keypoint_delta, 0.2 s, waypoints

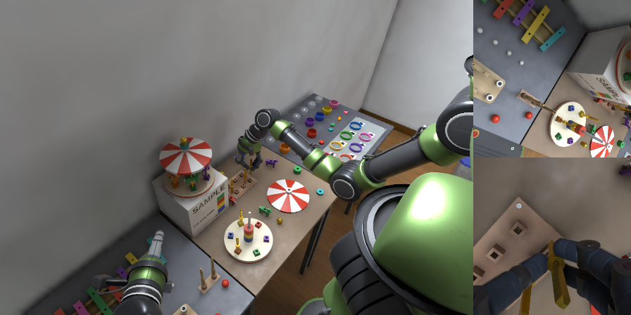R 54 860 836, 6 100 0, 99 -6 15, 3, tips 0 -11 145, 12 10 146, -12 8 146. L -175 597 276, -20 81 55, 16 -52 84, 126, tips 0 75 145, 12 -74 147, -12 -74 147. Base. Camera 934, 0 70 72, 100 0 0

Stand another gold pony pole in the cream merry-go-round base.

R561460448483498481473502487t500506498i500493497m500495498 L500499500500500500501500500 B500500500
